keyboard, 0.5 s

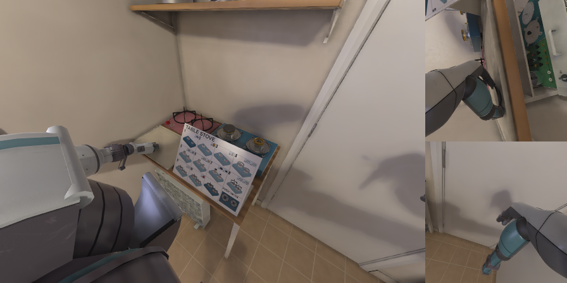R 652 443 162, 0 100 0, 71 0 71, 119, tips 21 -14 152, 30 130 154, 6 130 154. L -422 670 697, -15 53 83, -99 -1 -17, 35, tips 21 -20 153, 21 -96 155, 9 -54 83. Base. Head 45 42. Camera 688, 0 67 74, 100 0 0

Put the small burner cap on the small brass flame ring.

L> r90 s1 q2 x15 middle 0 -1 -3
